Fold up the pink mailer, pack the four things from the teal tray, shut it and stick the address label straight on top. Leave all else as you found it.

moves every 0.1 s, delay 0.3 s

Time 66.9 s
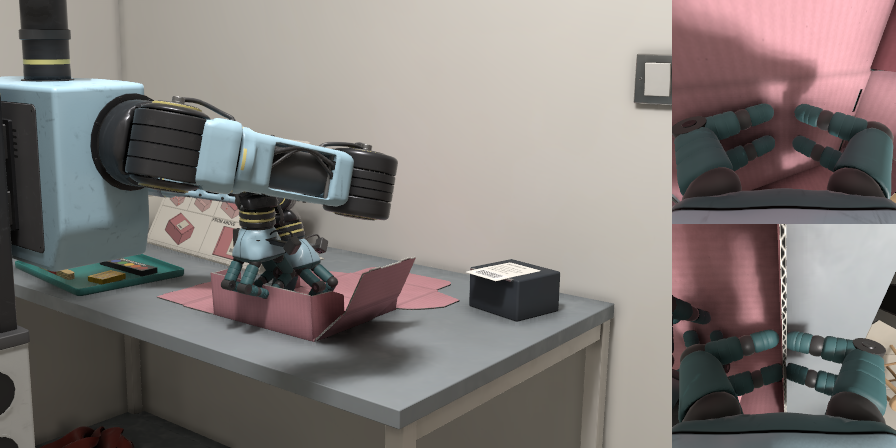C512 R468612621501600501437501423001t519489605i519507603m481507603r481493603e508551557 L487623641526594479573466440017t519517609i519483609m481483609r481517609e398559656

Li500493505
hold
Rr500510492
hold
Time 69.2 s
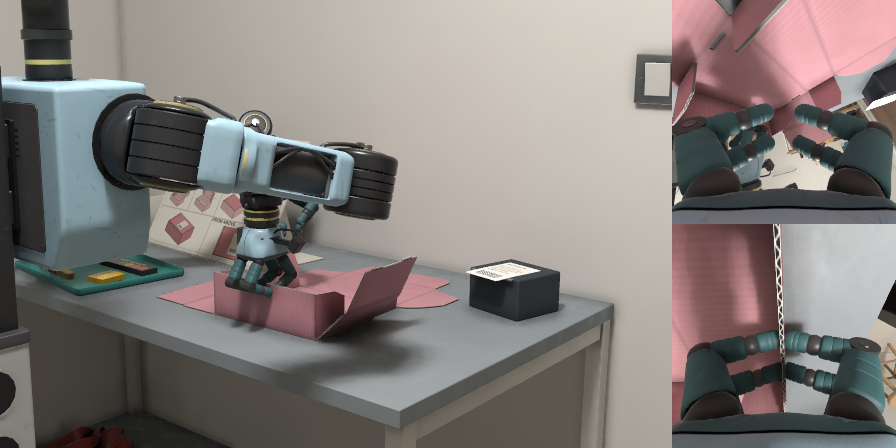C512 R469612622500600500437500423000t519492605i519506604m481506604r481493604e508551557 L480590664537580453592476533017t519517609i519483609m481483609r481517609e387551664

L508500521477468508500t500519519i500479520m500479520
L513507519477468508500t500510513
Rt500504498 L517511518478467508500t500506506i500494505m500494505r500506505
L518513517478467508500i500497502
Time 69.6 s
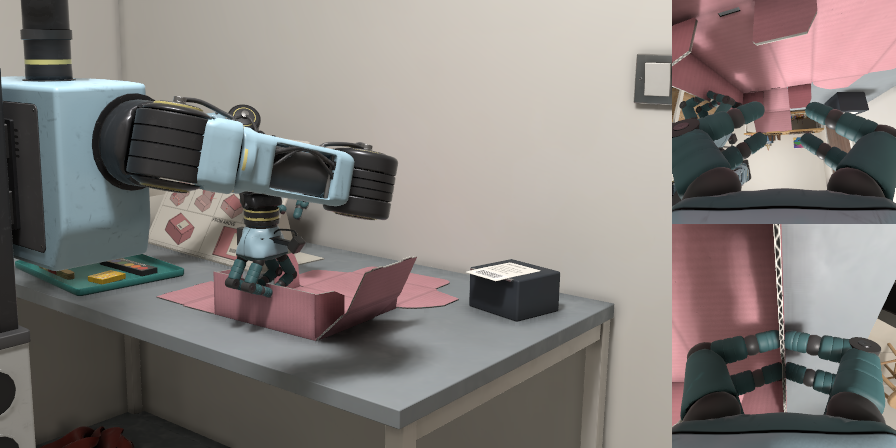C512 R469612622500600500437500423000t519492605i519506604m481506604r481493604e508551557 L479585673548571449574498567045t519531617i519470618m481470618r481530617e384550665

L519514516478467509500t500502501m500499501
L518514516478468508500
L517516514480471507500
Rm500490491 L514520511483475506500
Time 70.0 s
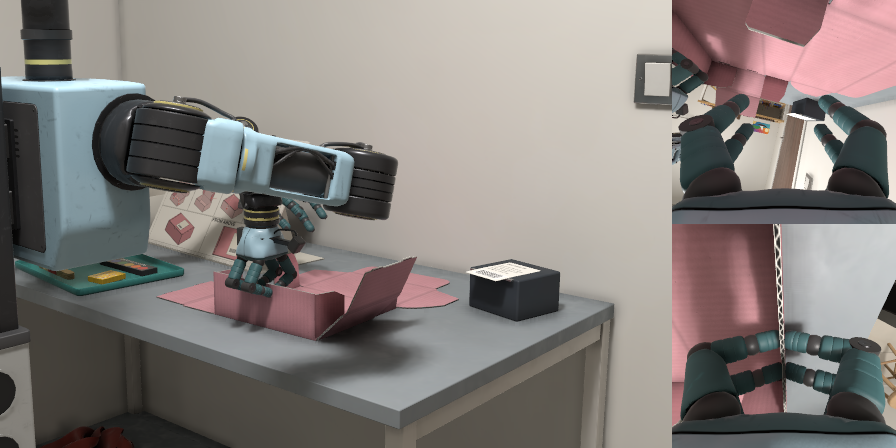C512 R469612622500600500437500423000t519492605i519506604m481506604r481493604e508551557 L484587679561563452544524587072t519544631i519456631m481456631r481544631e386552664

L509527504489483504500
L504534498494490503500
L501538494498496501500
L499538493
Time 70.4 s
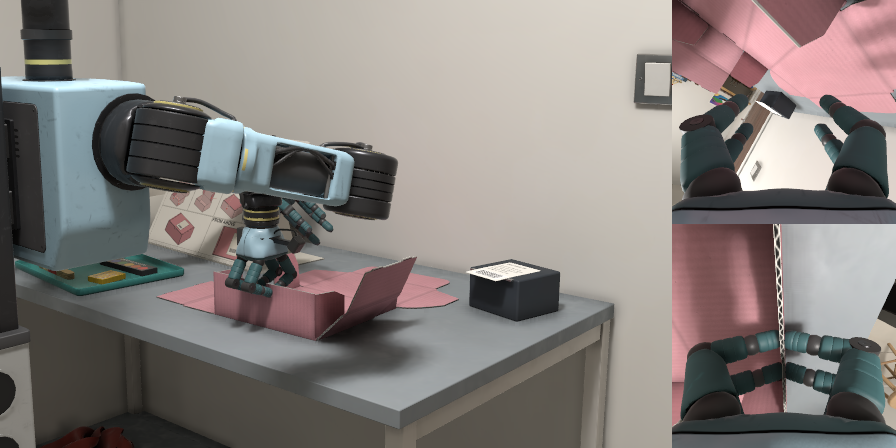C512 R469612622500600500437500423000t519492605i519506604m481506604r481493604e508551557 L490593684571558459511548587073t519545631i519455631m481455631r481545631e389555662

L499527494
Rt500504498
hold
L499501499
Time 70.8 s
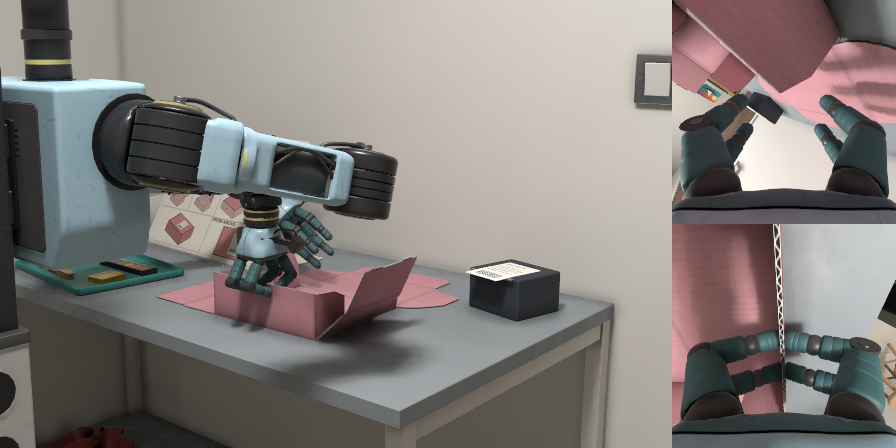C512 R469612622500600500437500423000t519492605i519506604m481506604r481493604e508551557 L491604684573557462502553585073t519545631i519455631m481455631r481545631e391560660

hold
hold
L491501492500499500500
L484503485500498500500
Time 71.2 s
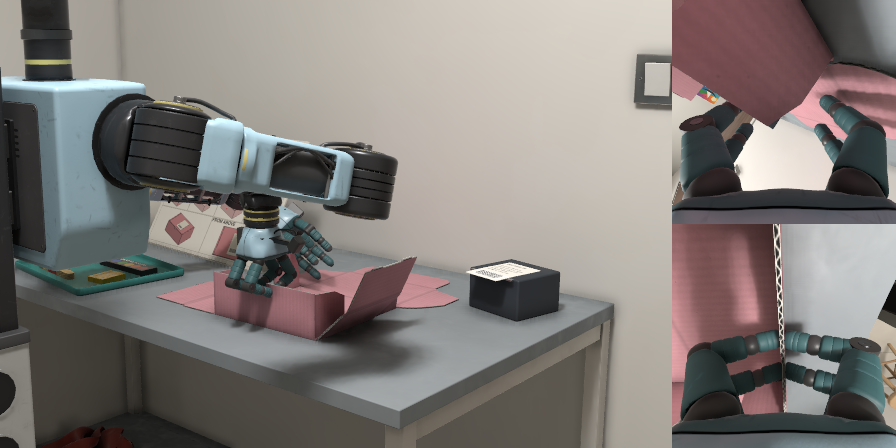C512 R469612622500600500437500423000t519492605i519506604m481506604r481493604e508551557 L491608683573557462502553585073t519545631i519455631m481455631r481545631e391561659

Rr500510492 L482503485
L487501488
hold
L497498496
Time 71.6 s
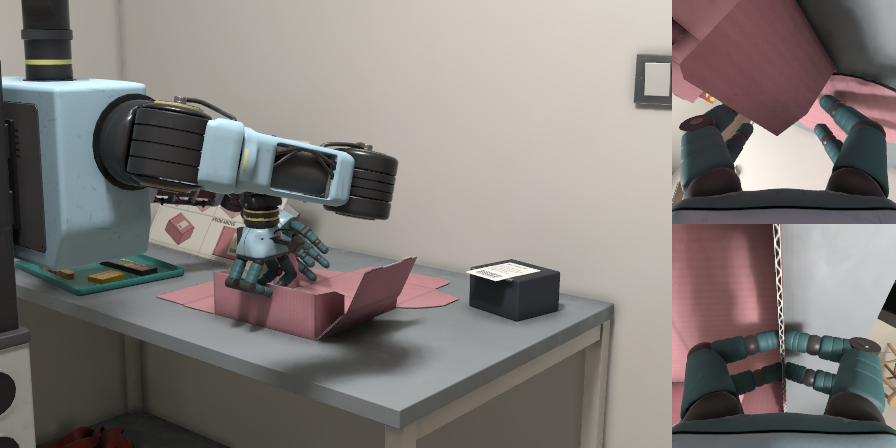C512 R469612622500600500437500423000t519492605i519506604m481506604r481493604e508551557 L489609681573558464501552585073t519545631i519455631m481455631r481545631e386563660

L498496496
R500503499499501500500 L497493495
R500503499499502500500 L495491494
R500503499500503500500 L494489493
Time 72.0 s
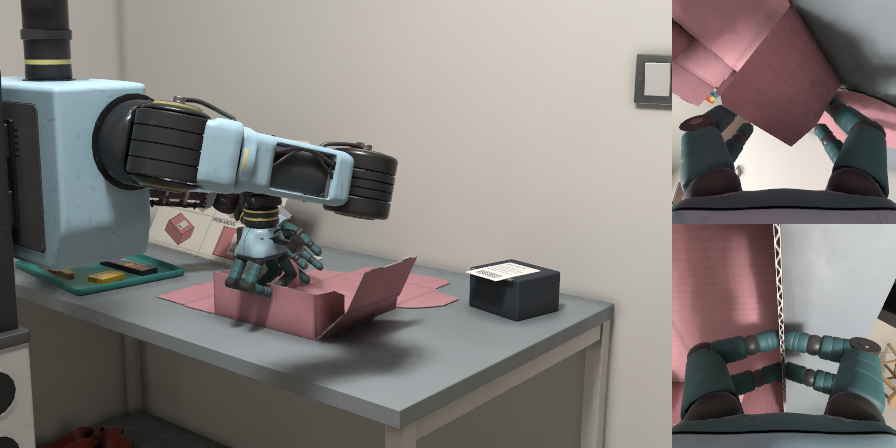C512 R469612622500600500437500423000t519492605i519506604m481506604r481493604e508551557 L486609678573558464501553585073t519545631i519455631m481455631r481545631e380564661

R500503499500503500500 L493487491500502498500
R500503498500503500500t500504498 L490486489501504495500
R499503498500503500500i500492494 L487485487502507492500t500497500
R500503498500503500500 L485486486503510488500t500496500
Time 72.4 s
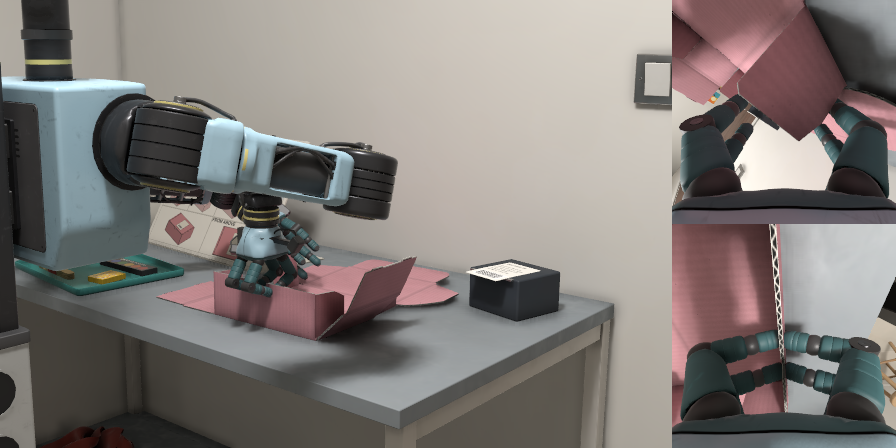C512 R469612623500600500435500424000t519492605i519505603m481506604r481494604e508551557 L485606677573558464501553585075t518547631i519455631m481455631r481545631e377563662

R500503499 L482486485503512486500
L481487483503513484500t501494501
L479488482503512483500t501493501
L479490481503512483500t501492501
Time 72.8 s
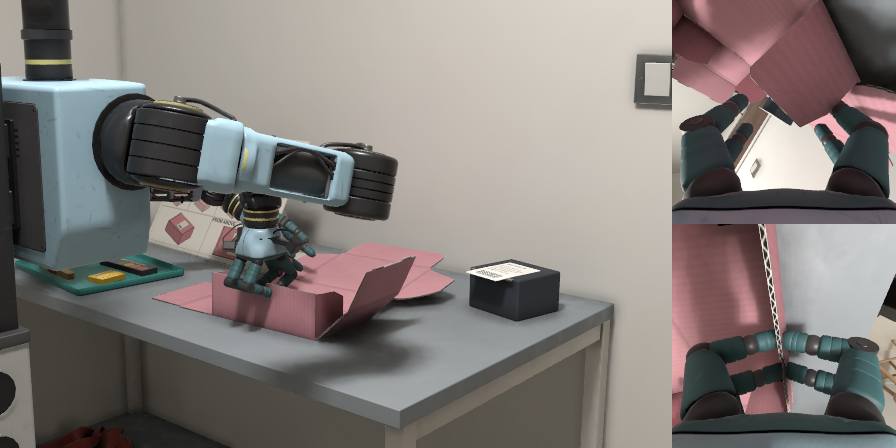C512 R469612622500600500433500425000t519491606i519505603m481507604r481494603e508551557 L481601673576551459513549586077t518548631i519455631m481455631r481545631e371564663

Rm500488490r500508493 L478493481502512483500t501491501
L477496481502512483500
L477500480503512482500t501491500
L477503479504511481500
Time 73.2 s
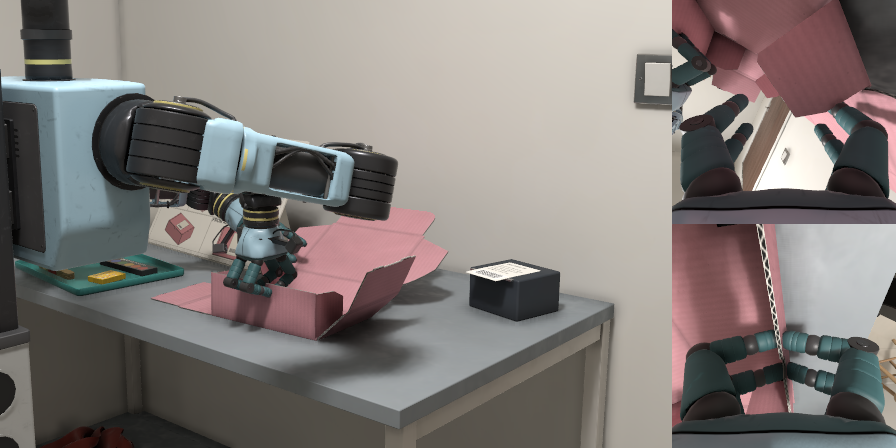C512 R469612622500600500433500425000t519491606i519505603m481508604r481495603e508551557 L475597668578539451534540585077t518548631i519455631m481455631r481545631e364567662

L478506479506510483500t502492500
L479509479508508485500t502494500
L482511480509506488500
L485512482508504491500t502497500
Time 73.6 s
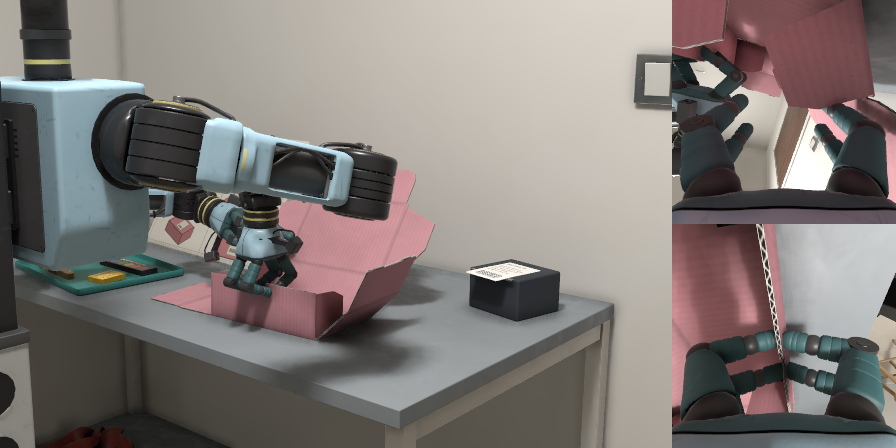C512 R469612622500600500433500425000t519491606i519504603m481508604r481495603e508551557 L468595662578526442552525582072t518543631i519455631m481455631r481545631e358572659

L488513486507503493500t502499501
L490513489505503495500t501501501
L493513492504502497500
L495512494502502498500t501503500
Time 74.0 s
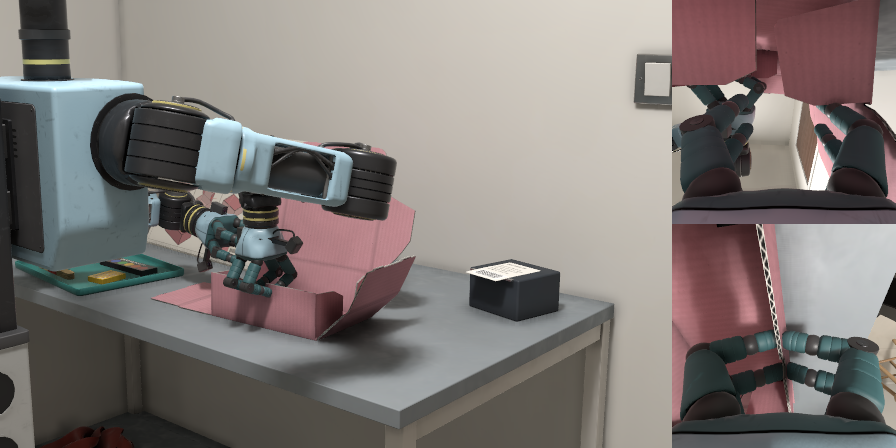C512 R469612622500600500433500425000t519491606i519504603m481508604r481495603e508551557 L463596657577522440559509580068t519540631i519455631m481455631r481545631e352575656

Lt502503500
L499509498t502504500
Lt502504500
hold
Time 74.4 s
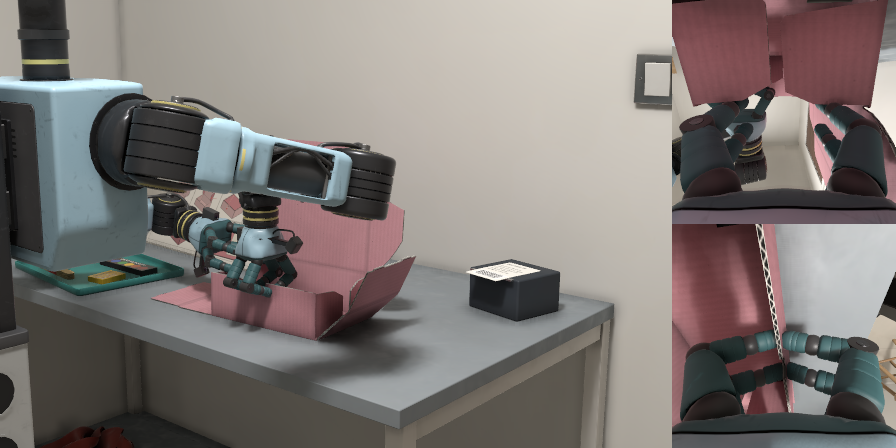C512 R469612622500600500433500426000t519491606i519504603m481508604r481495603e508551557 L460598654577521440562498579069t518541632i519455631m481455631r481545631e349576655

Lt502504499
hold
R501500500500500500500 Li500497499
hold
hold
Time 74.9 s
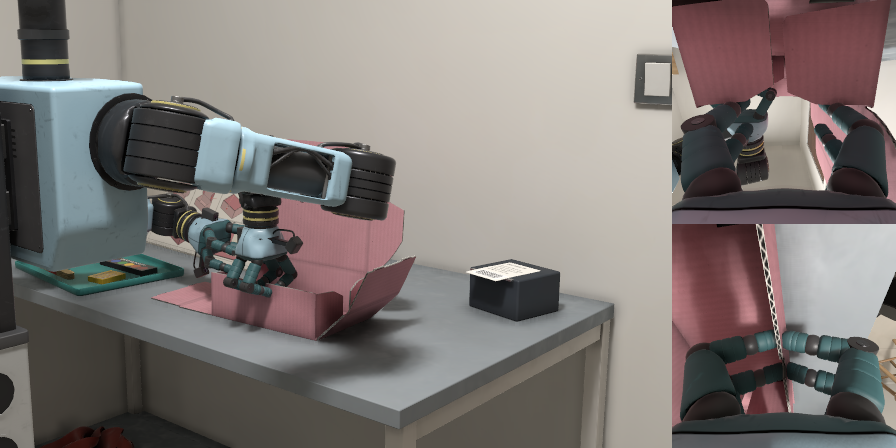C512 R469612622500600500433500426000t519491606i519504603m481508604r481495603e508551557 L460598653577521440562498578071t518544631i519457631m481455631r481545631e349576655

Li500496500
Rt500503498i500496497m500492494r500505496 L499509499t503502500
Rt500501499i500499499m500499499r500501499 L497509498498499502500
Rt500499500i500501500m500501500r500499500 L496509497i500496500
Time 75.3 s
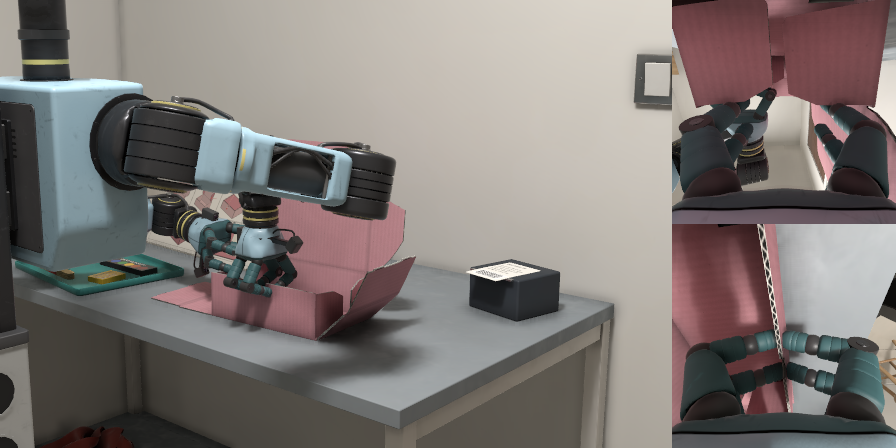C512 R469612622500600500434500425000t519491606i519504604m481508604r481494604e508551557 L460598653577521440562498578072t518545631i519457631m481455631r481545631e349576655

R501501501 L496509497
R500496500t500499500i500501500m500501500r500499500 L497509498497499501500
R500482499499501500500t500497500i500503500m500502500r500497500 Li500494500
R502467496500499500500t500487502i500517503m500514503r500483503 Li500493500
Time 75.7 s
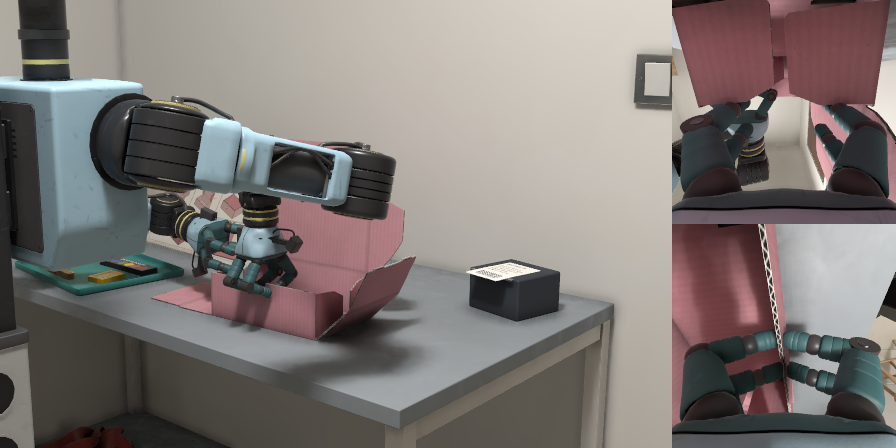C512 R469612622500600501433501425000t519490606i519506604m481509605r481493604e508551557 L459598653577522440562497579072t519545631i519458631m481455631r481545631e348575655

R507457491502493500500t500474513i500535514m500532516r500472515 Li500492500
R516455485506485499500t500472522i500535525m500536525r500468526 Lt501501501
R527456478509476499500t500480520i500524521m500524521 L500508498i500493499
R536459473512469498500m500510511r500486512
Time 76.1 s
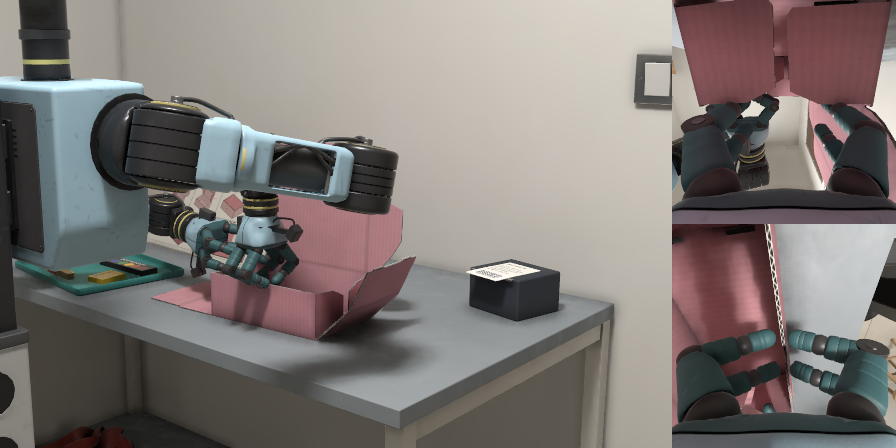C512 R469605622500600501434501425017t519482608i519515607m481517607r481485607e508549557 L458598653578521441561498579072t519545631i519457631m481455631r481545631e347575654

R541460470513465498500t500495504i500504505m500502504r500493504 Lt501501500i500495499
R543462468514463497500 L500507499t500496500i500506500m500507500r500493500
R545466469514462497500i500501501 Lt500491499i500515499m500515499r500485499
R548473471514462497500 Lt500487499i500520499m500520498r500480498
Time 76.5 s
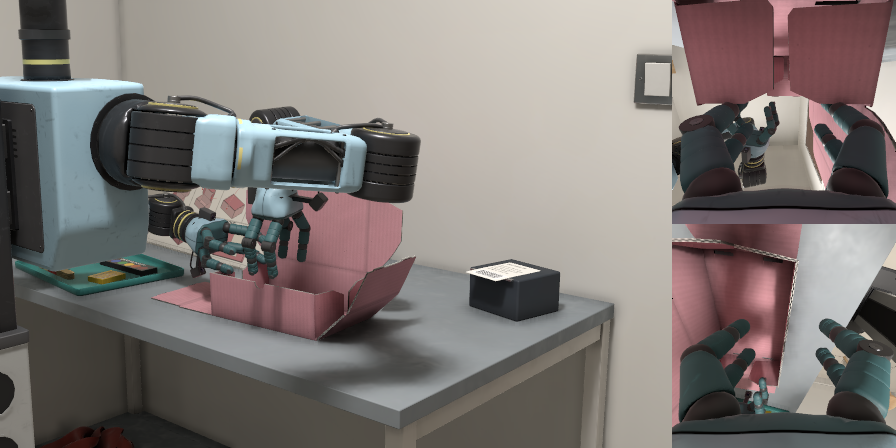C512 R478591615500599512456511411071t519457630i519544630m481546630r481457630e515542545 L458598653577521441561499579075t519546632i519455631m481455631r481545631e347575654

R551482474514463497500 Lt500492499i500511499m500510499r500490499
R554491476514463497500 Lt500499500i500501500m500499500r500501500
R557499477515463497500 Lt500503501i500495501m500492501r500508501
R559505478515462497500 L499504499t501504501i500494501m500491501r500509501
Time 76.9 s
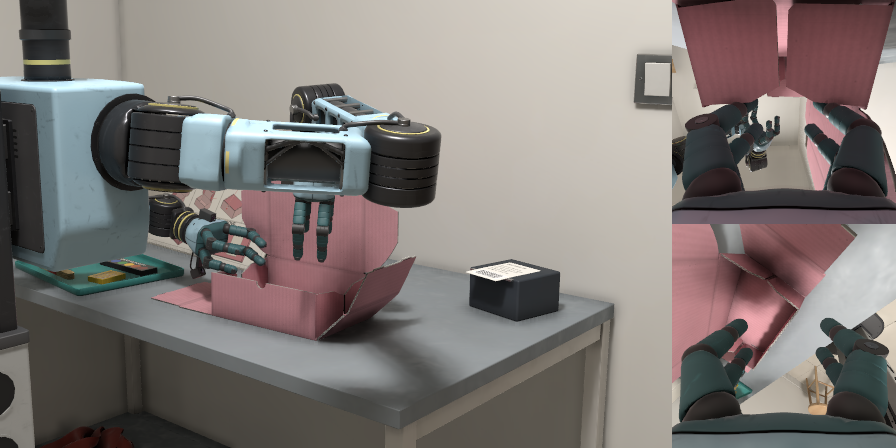C512 R493580605494596527498527404075t519455631i519546631m481546631r481454631e519539522 L458599653577522440561500579053t518536631i519467630m481470630r481530630e347575654

R560507479515462497500 Lt501504501i500493501m500492501r500508501
R560508480515463497500 Lt501504500m500494500r500506500
R560509480515463496500 Li500494500m500495500r500505500
R553512482514467496500 Lt501503500i500494500
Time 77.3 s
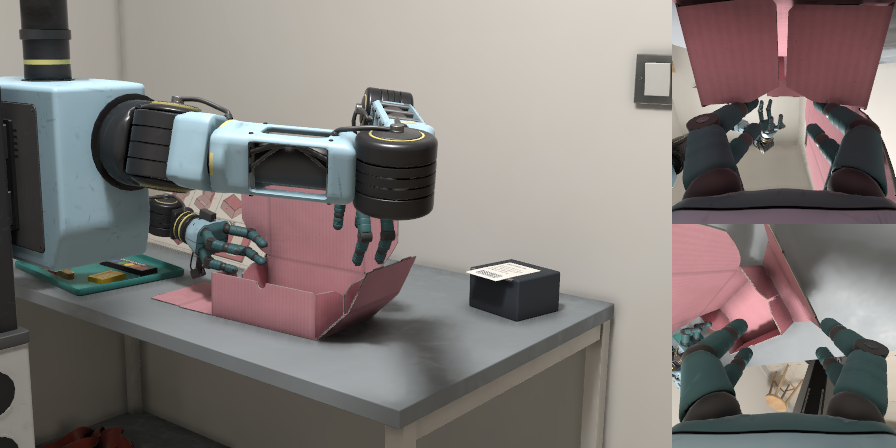C512 R511579598482591537537542417075t519454631i519546631m481546631r481454631e517539503 L458599653577521441561500579057t518539631i519465631m481464631r481536631e347575654

R538521487510476497500 Lm500497500r500503500
R522525493506485498500 Li500495500
R509520497 L499506500i500495500
hold
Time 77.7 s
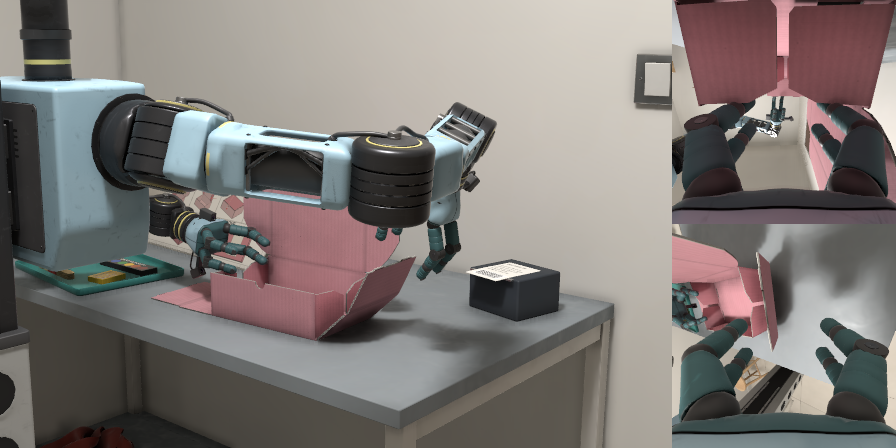C512 R530582592468585542566552446075t519454631i519546631m481546631r481454631e515540500 L459598653577521441561500579064t518542631i519462631m481459631r481541631e347575654

Lm500499500r500501500
hold
hold
hold
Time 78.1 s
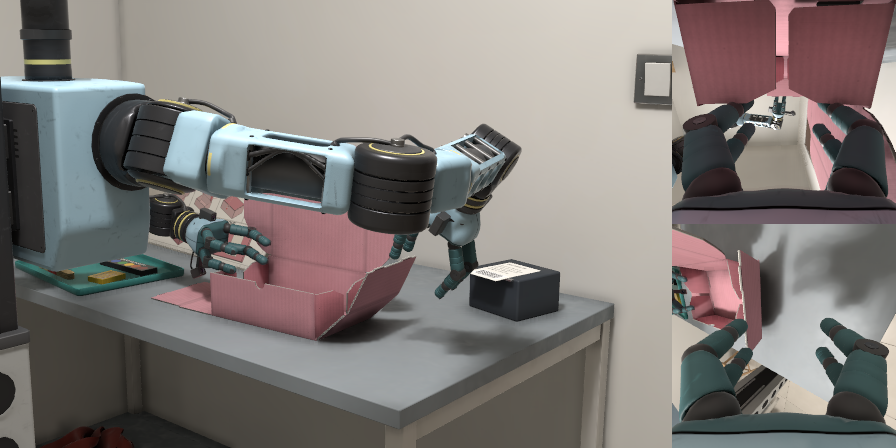C512 R534588591465584542572553454075t519454631i519546631m481546631r481454631e516542501 L459598653577521440561500579066t518543632i519461631m481458631r481542631e347575654

hold
R498499501
hold
hold
Lm500499500
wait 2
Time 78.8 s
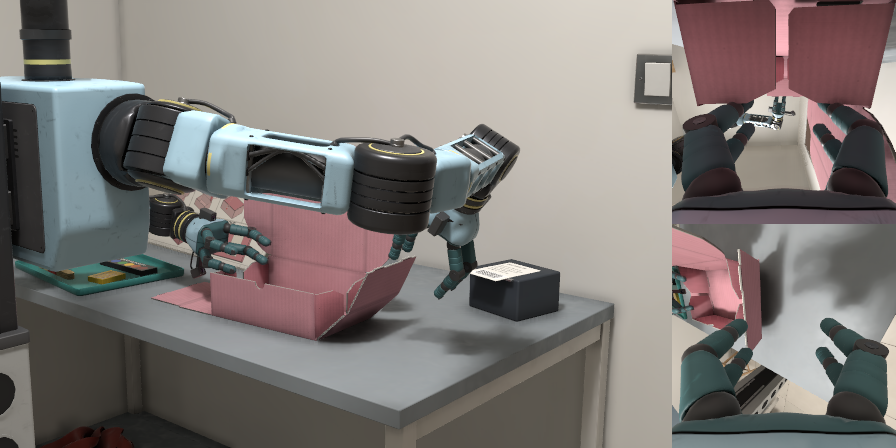C512 R534588591465584542572553454075t519454631i519546631m481546631r481454631e516542501 L459598653577521440561500579066t518543632i519461631m481457631r481543631e347575654

R500515505500499500500e502500506
R499529510e503507512
R492532516500498500500e503509514
R484524521t500499500i500501500m500501500r500499500
R473509525499499499500
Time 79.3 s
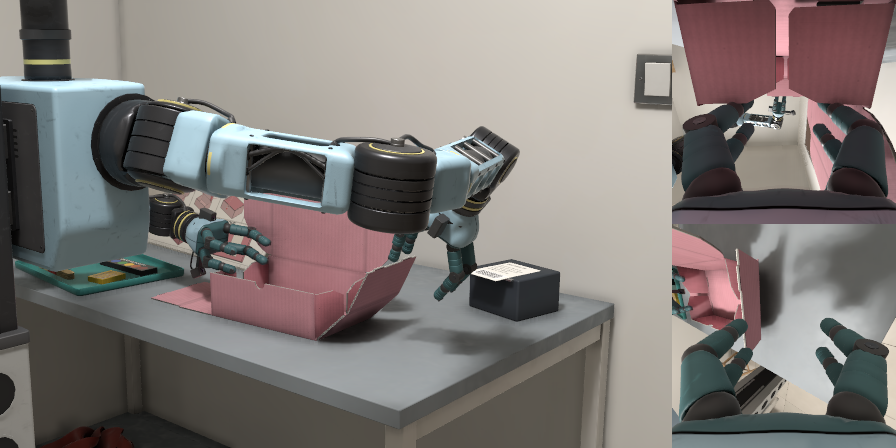C512 R534590591465584542572553455075t519454631i519546631m481546631r481454631e516542502 L459598653577521441561500579066t518543632i519461631m481457631r481543631e347575654

R465496528498500498500t500498500i500502500r500498500
R459490531498501497500m500501500
R457490532i500501500r500499500
R456496532
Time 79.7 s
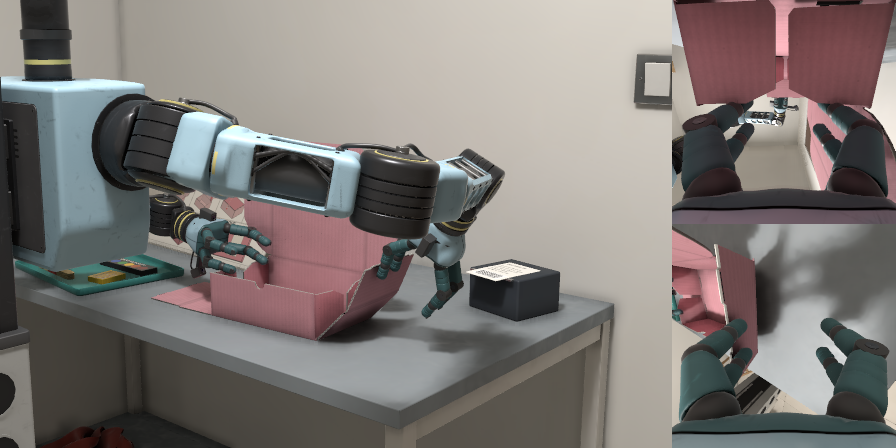C512 R528598598464584540573552455076t519454631i519546631m481546631r481454631e517545506 L459598653577521441561500579066t518543632i519460631m481457631r481543631e347575654

R456502532t500501500m500499500r500501500
R459509530499500499500t500501500i500499500m500499500
R462514527499500498500t500504498i500496498m500496497r500505496
R471514521498500497500t500505495m500496496r500505495
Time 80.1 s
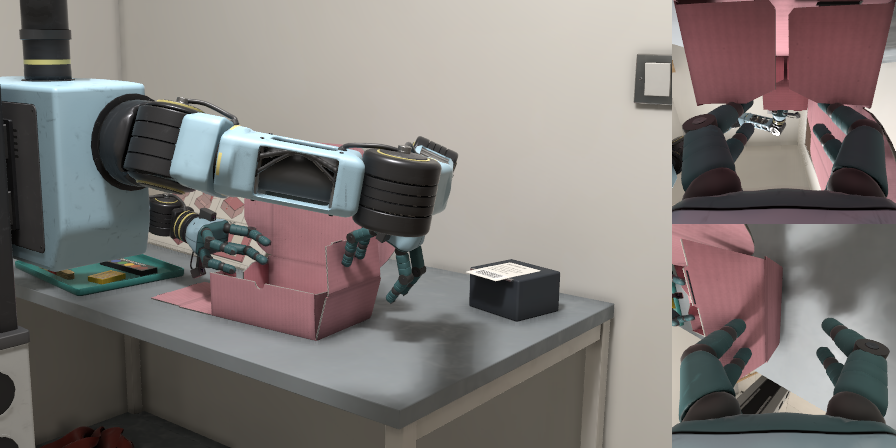C512 R515595609467586539574549454078t519453631i519547631m481547631r481453631e518546511 L459598653577521440561500579066t518543632i519460631m481457631r481543631e347575654

R477513516497501496500t500506493i500495495m500495493r500504493
R482511513496501495500t500504500i500494501m500494500r500503500
R485511512496501493500t500509499i500485498m500485498r500511498
R487512510495501492500t500516497i500474494m500475494r500522495
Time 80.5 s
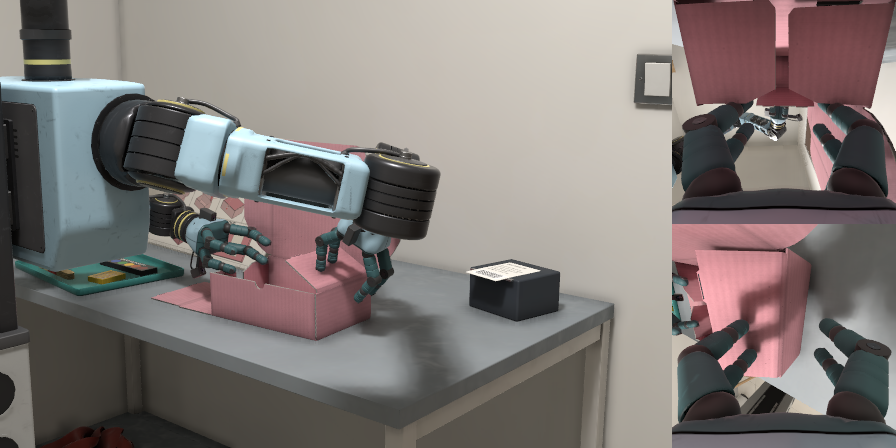C512 R503599617469587538575547453070t519458628i519544630m481543629r481461627e518548519 L459598653577521440561500579066t518543632i519460631m481457631r481543631e347575654

R488513509494502491500t500523492i500465487m500467487r500531488e499498523
R490516508491502488500e499495526
R490518508489502486500t500504497i500487494m500489494r500512494e497496532
R492521507488502484500t500494501i500498499m500499499r500501499
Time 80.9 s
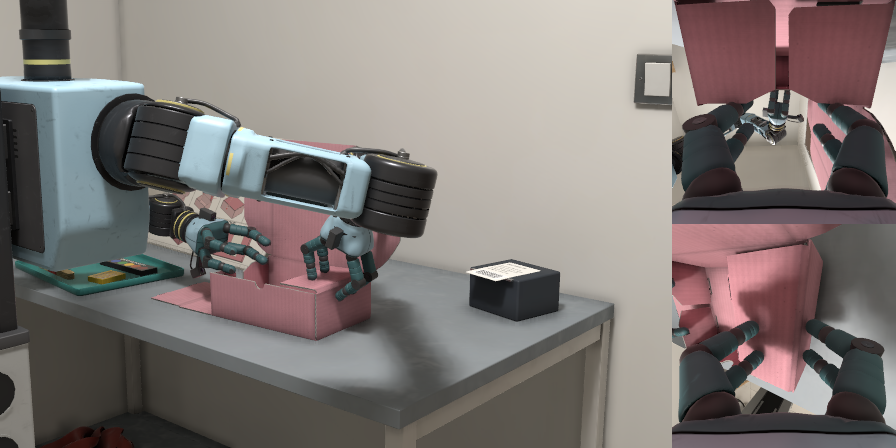C512 R498603620476591533577539450039t519471624i519526627m481526625r481473624e518549525 L458598653577521440561500579067t518543632i519460631m481457631r481543631e347575654

R494524505488503484500t500500495i500498489m500499492r500502492
R497523503491502487500t500500489i500505484m500505487r500495488
R499518501494501491500t500496490i500509482m500509485r500490487
R501514499497501494500i500510486m500510488r500489489
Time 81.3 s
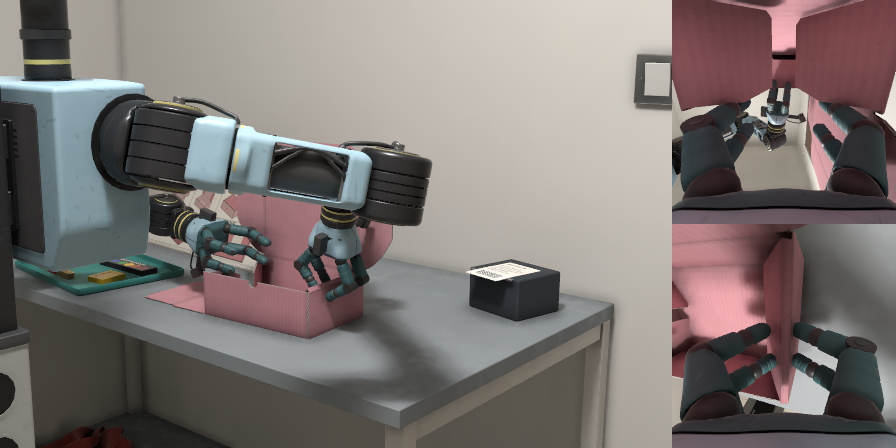C512 R497608622491597522580520444022t519479621i519516621m481516619r481484618e517548534 L459598652577522441561500579071t518544631i519457631m481457631r481543631e347575654

R502511498498500496500i500509492m500508493r500491494
R503510498498500497500i500507499m500506500
R503509498498500498500t500504499i500500502m500505503r500494502
R504508498498501498500i500499504m500504504r500496504
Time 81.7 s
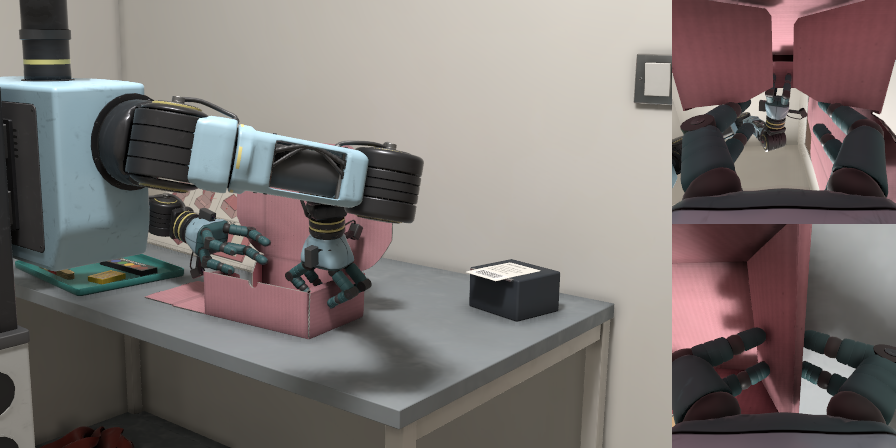C512 R497614622502599516581508442029t519476610i519521604m481521604r481479604e515548541 L458598653578521441561499579069t518543632i519458631m481457631r481543631e347575654

R504507497499501498500t500504500i500498505m500503505r500497505
R503506497499500498500t500501500m500502503
R503505497499500498500i500497502
R503504498499500498500t500503499i500498499m500495499r500504499
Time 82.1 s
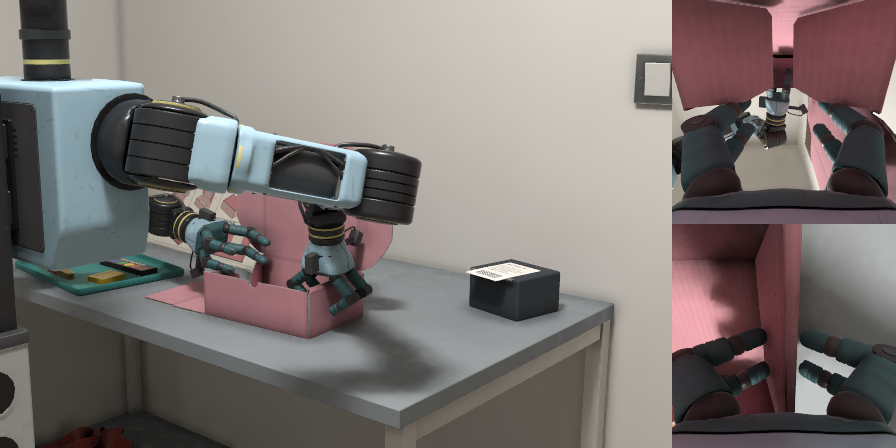C512 R498617622504599513581504441027t519478609i519521606m481523607r481478606e515549542 L458598653578521441561499579069t518543632i519458631m481457631r481543631e347575654

R503503498t500507496i500492495m500489495r500511495
R503503498499500499500t500511493i500487490m500483490r500517490
R504502497499500499500t500511492i500486489m500484489r500516489
R505501497t500508494i500491493m500490493r500512492
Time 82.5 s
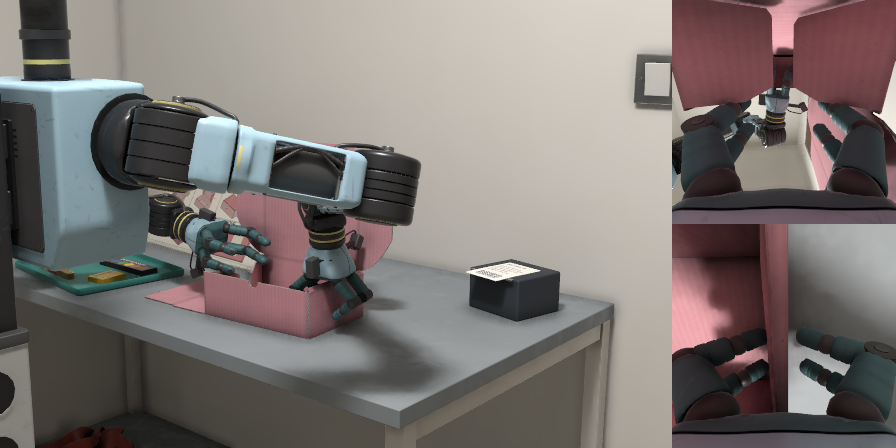C512 R499618621507599512581502441022t519480609i519518608m481522609r481478608e515550542 L458598653578521441561499579069t518543632i519458631m481457631r481543631e347575654

R504500496t500510494i500491496m500492497r500512493
R505500496500500499500t500510494i500492498m500493498r500512494
R505499496499500500500
R503500495497500502500t500508495i500492496m500494497
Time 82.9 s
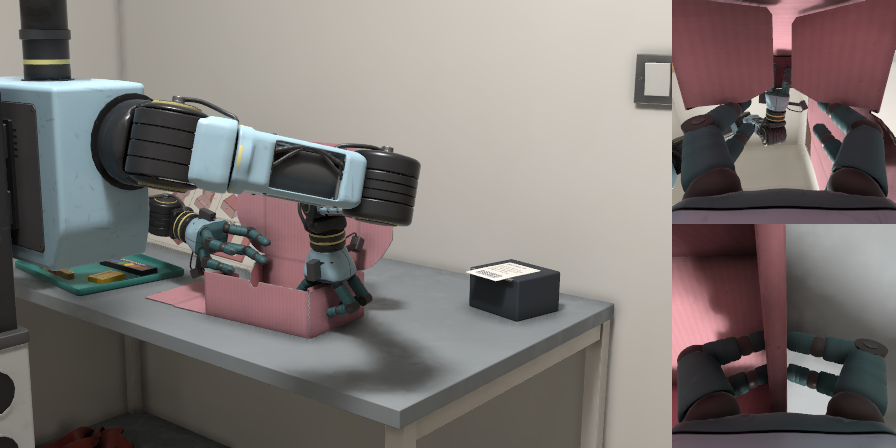C512 R499619621508599511581500441005t519487606i519508601m481509601r481487604e515550542 L458598653577521440561499579068t518543632i519458631m481457631r481543631e347575654

R501501495494500504500
R500502495495500504500m500493495r500511492
hold
R501503497
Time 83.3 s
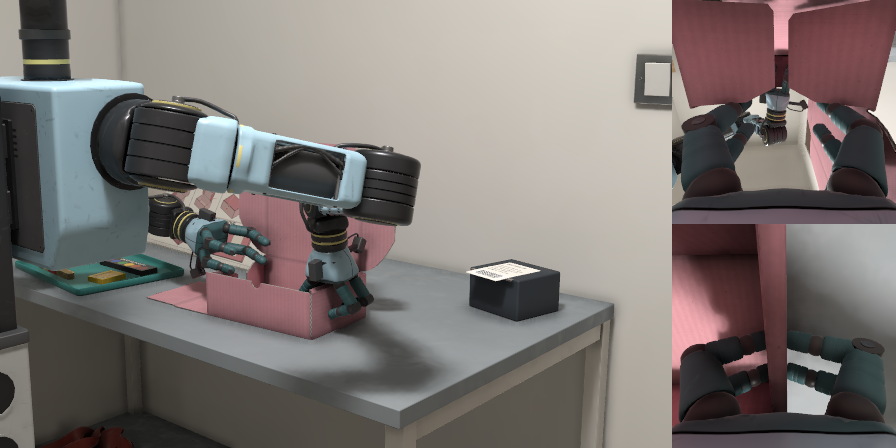C512 R500619619507599509581500441003t519488607i519507603m481508603r481488606e515550542 L458598653577521440561499579067t518542632i519459631m481457631r481543631e347575654

hold
hold
hold
R500503498498500499500t500507496i500494498m500495495r500510493
R499504499497500498500t500505498i500497500m500497497r500507495
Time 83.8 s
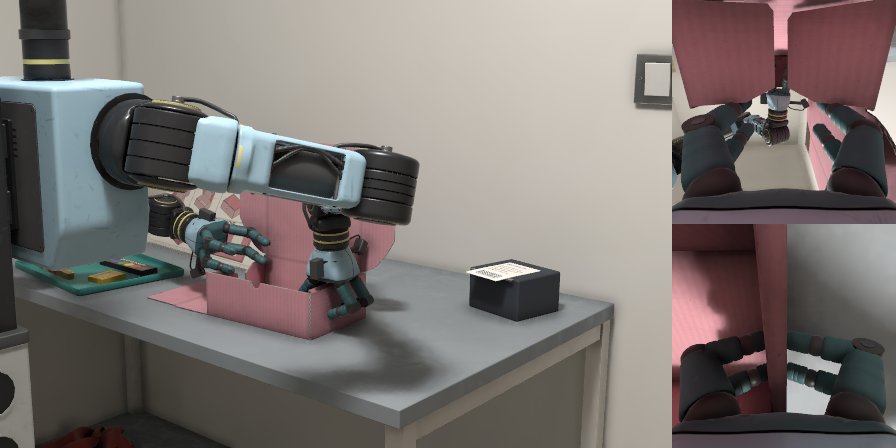C512 R500619619505600506581500441003t519488606i519507603m481507603r481488606e515550543 L458598653577521440561499579067t518542632i519459631m481457631r481543631e347575654

R499506499497500497500t500503499i500500502m500499499r500504497
R499508499497500497500t500502500i500501502m500500499r500502498
R499511499t500501501i500501503m500501500r500501500
R500514499t500500502r500499501
R500514499m500501501r500498502
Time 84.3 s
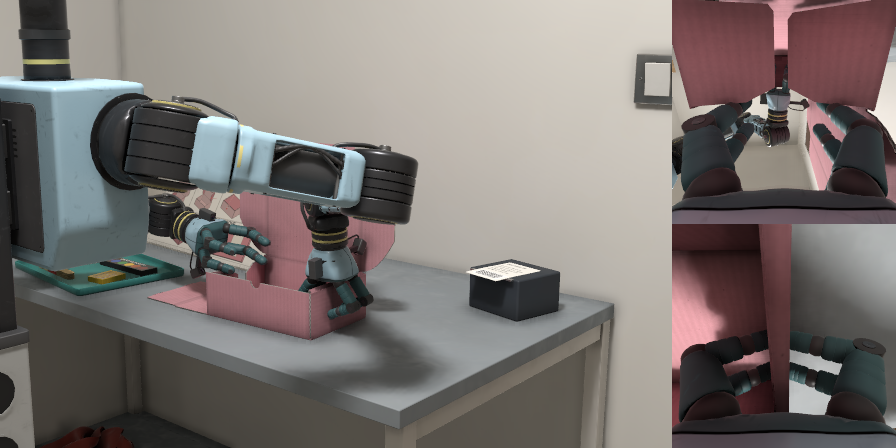C512 R500620619507600504580497441004t519488606i519508603m481508603r481488606e514550544 L458598653577521440561499579067t518542632i519459631m481457631r481543631e347575654

R500512499t500500501i500499500
R500513499t500502500i500497499m500499500r500501501
R500513499t500503499i500498500m500500503r500503499
hold
